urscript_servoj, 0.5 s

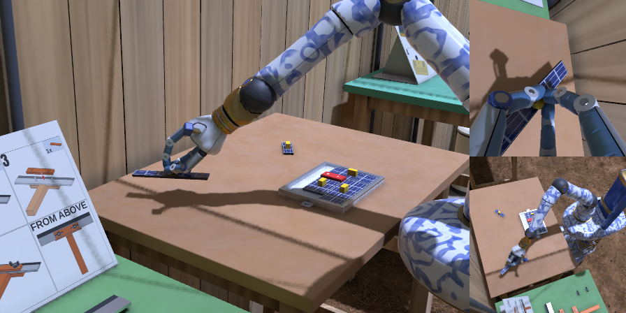R joints 8 46 34 96 56 -7 -23, 694 238 80, 64 39 -66, 74 -56 37, 3, tips 0 -12 146, 1 1 144, -12 7 146. Torso joints 519. Camera -204 1168 592, 57 -74 -36, -79 -62 2
servoj([0.1311, 0.8017, 0.5903, 1.6825, 0.9772, -0.1205, -0.3930])
rq_move(250)
set_thumb([0.000, -0.012, 0.146])
set_index([0.001, 0.001, 0.144])
set_middle([-0.012, 0.007, 0.146])
set_torso([0.519])

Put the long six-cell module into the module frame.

servoj([0.7362, 0.8541, 0.8711, 1.8439, 0.5716, 0.3469, -0.6403])
rq_move(255)
set_thumb([0.000, -0.001, 0.140])
set_index([-0.003, -0.002, 0.140])
set_middle([-0.001, -0.003, 0.139])
